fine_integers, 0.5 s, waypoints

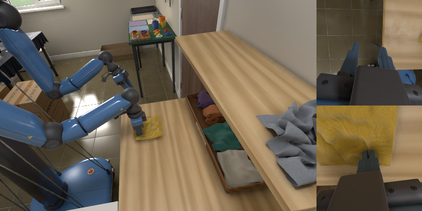R 523 -14 20, 1 0 -100, 15 -99 0, 2. L 493 276 90, 41 -6 -91, -16 -99 0, 40. Base. Camera 590 -596 668, 5 76 -65, 99 -13 -8
52282,-1427,2008,-31320,-2369,-184,239,49312,27620,9006,30284,-2434,6656,4001,0,0,0

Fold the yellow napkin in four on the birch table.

52289,533,2605,-31424,86,-181,0,49314,27664,8971,30285,-2434,6653,4001,35,0,0
